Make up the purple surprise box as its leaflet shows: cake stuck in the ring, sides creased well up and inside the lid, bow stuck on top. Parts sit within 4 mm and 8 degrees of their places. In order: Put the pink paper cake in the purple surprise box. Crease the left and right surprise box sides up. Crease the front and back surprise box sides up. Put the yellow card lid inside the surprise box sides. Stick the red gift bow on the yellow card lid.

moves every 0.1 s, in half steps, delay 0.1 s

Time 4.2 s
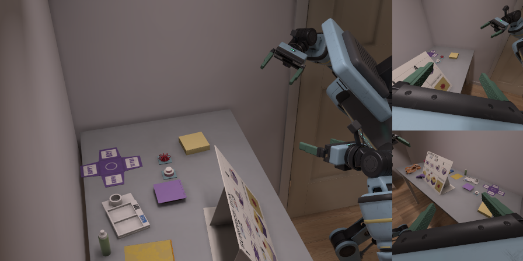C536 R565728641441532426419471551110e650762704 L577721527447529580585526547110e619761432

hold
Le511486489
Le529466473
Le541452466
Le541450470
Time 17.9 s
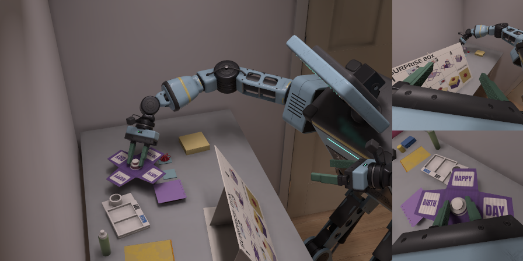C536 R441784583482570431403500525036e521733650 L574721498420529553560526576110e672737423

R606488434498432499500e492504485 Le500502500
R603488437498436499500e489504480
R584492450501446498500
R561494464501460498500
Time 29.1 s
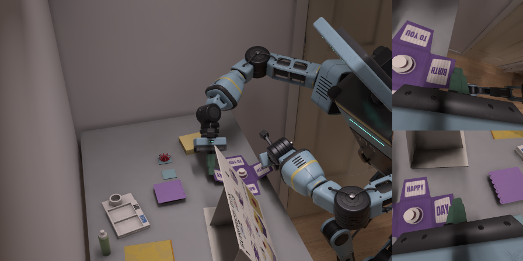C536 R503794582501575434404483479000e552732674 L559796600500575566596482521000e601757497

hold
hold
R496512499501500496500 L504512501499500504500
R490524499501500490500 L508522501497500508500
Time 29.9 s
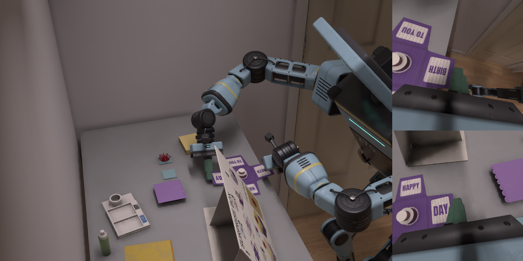C536 R501800581508576436403492479000e549735669 L561802600493576564597492521000e601758496

R500502500501500490500 L498502500496500512500
R504496501501500492500 L498496500497500508500e498482500
R504490501 L498488500499500504500
R504484501502500498500 L496482499
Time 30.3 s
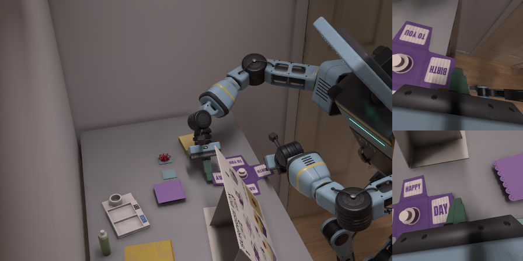C536 R502800582513576437402500479000e548736667 L561802600487577563598500521000e601756495

R506480503 L494480499
R508478503500500500500 L492478499
R510478501 L490478499
R512478502 L486476496
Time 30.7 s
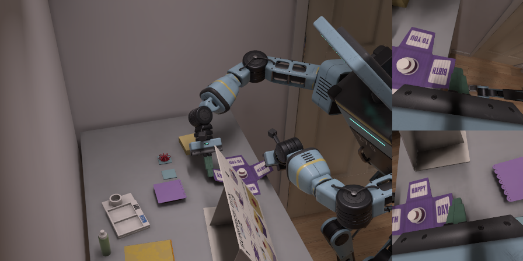C536 R503795582513577437402500479000e549733668 L559797600487577563598500521000e601753495

R514476502 L484476496
R518476505 L482478497
R519480505 L480480497
R522482503 L479480495
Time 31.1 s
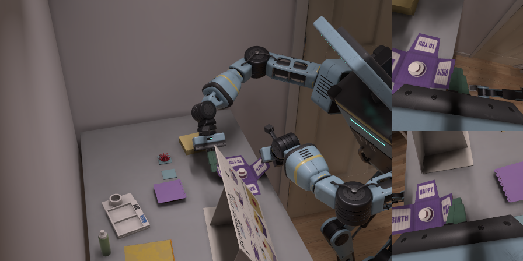C536 R507790583513577437402500479000e551730672 L555792599487577563598499521000e600751496

R524482504 L477484494
R525486506 L475486494
R527494506 L473494494
R527502506 L472502496
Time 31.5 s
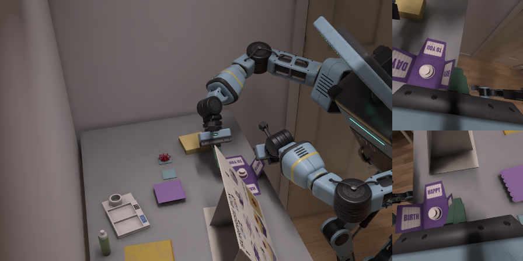C536 R512787584513577437402500479000e553728675 L551789598487577563598499521000e600750497

R527508506 L470510496
R527510506 L471512494
R525510506 L475510494
R521508505e508506515 L479508495
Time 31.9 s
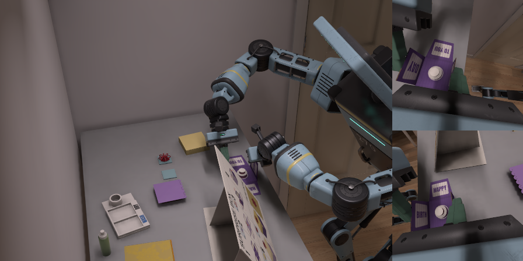C536 R518789585513577437402500479000e555727679 L544791596487577563598499521000e599751500

R519508505e504510511 L481508495
R521510505 L481512495
R518514505 L482514497
R512512502 L486510498
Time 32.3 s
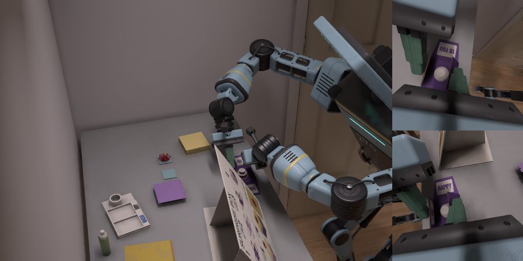C536 R522791586513577437402500479000e556729682 L540793595487577563598499521000e599752502

R510508501 L488508498
R508506501 L490506497
R504504501
R502502500
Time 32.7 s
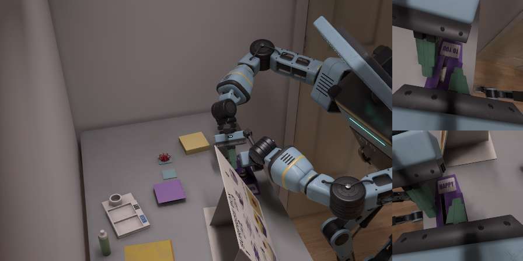C536 R524792586514577437402500479000e557729683 L538794595487577563598499521000e598753504

L500502500
hold
hold
hold
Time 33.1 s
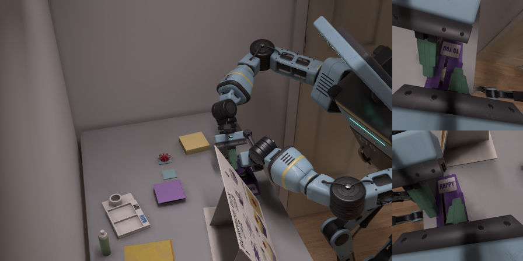C536 R524792586514577437402500479000e557729683 L538794595487577563598499521000e598753504

hold
hold
R502500500
hold
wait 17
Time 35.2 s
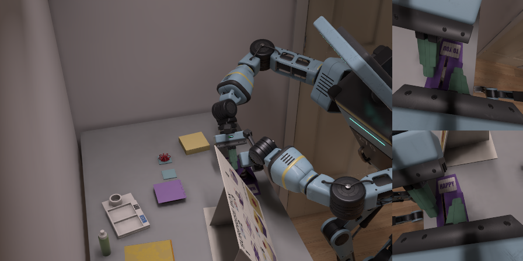C536 R525792586514577437402500479000e557729683 L538794595487577563598499521000e598753504

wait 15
R496500499 L506498503
R492498499 L512498504
R492496501500498500500 L510498500500498500500
R493496505500494500500 L507496495500494500500
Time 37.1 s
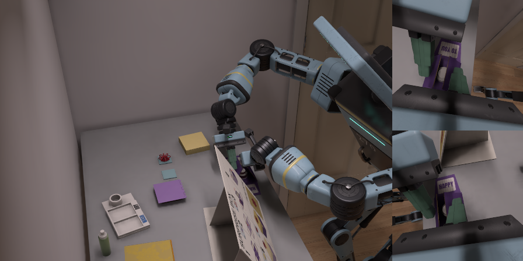C536 R524792586514577437402500479000e557729683 L540794595487577563598499521000e599753503

R497498508500492500500 L503498492500492500500
R500500510500490500500 L501500490500490500500
R500500512500490500500 L500498490500490500500
R500498512500490500500 L500498488500490500500
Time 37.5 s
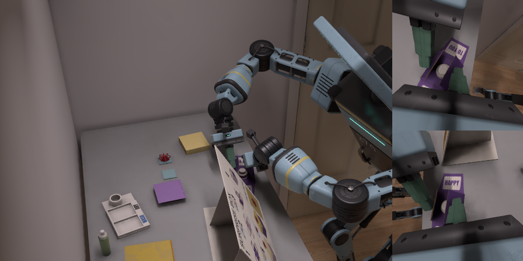C536 R523792588518577438404500472000e557730683 L540794594482577562596500528000e599753500

R500498510500488500500 L500500488500490500500
R499500510500488500500 L501500490500488500500
R499502510500490500500 L501500490500488500500
R500500510500490500500 L501500492500490500500
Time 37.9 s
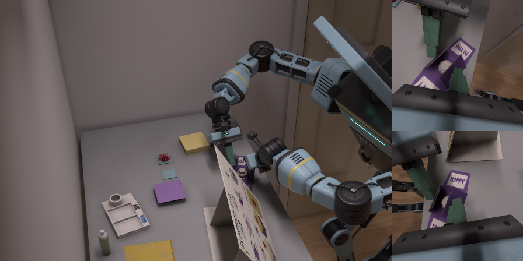C536 R523792591523577440407500464000e556730682 L540793591476576560593500537000e600751496

R503500509500488500500 L499500492500490500500
R503500509500488500500 L497500491500490500500
R503500509500490500500 L496500489500490500500
R503500509500490500500 L495500491500490500500
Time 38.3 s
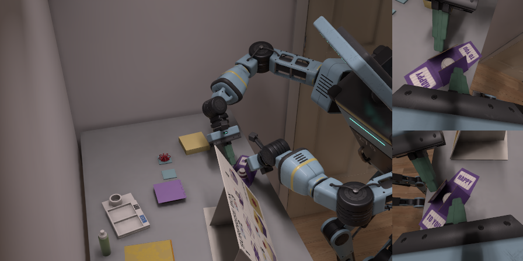C536 R523791593528577442410500457000e556731682 L540793589472576558590500543000e601750495

R502498510500492500500 L498498490500490500500
R502494514500494498500 L500494486
R497492522 L503492478500498500500
R494492527 L506492473
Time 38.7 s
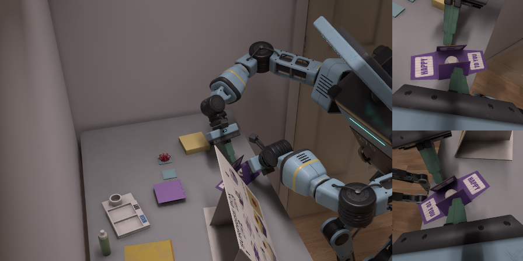C536 R524791596531577444412500452000e556731682 L539793586469576557588500548000e602749492

R493496533 L509496469
R492500537 L509500465e513492470
R490504537 L510506461e515496468
R487508534 L512508463
